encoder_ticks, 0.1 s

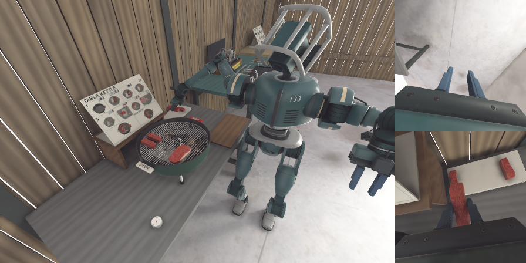R joints 72 144 -104 109 -118 46 71, 14 -720 197, 0 -53 -85, -100 -1 0, 32. L joints 99 73 -71 125 -86 101 50, 391 304 380, 31 0 -95, 1 100 1, 34. Torso joints 385. Base. Camera 887 82 856, -65 -45 -61, -52 85 -7
2869,3691,864,3285,708,2574,2860,32,3177,2884,1244,3468,1071,3193,2622,34,385,0,0,2048

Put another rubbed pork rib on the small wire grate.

2835,3711,940,3396,706,2653,2934,25,3176,2884,1244,3468,1071,3192,2622,34,385,0,0,2048
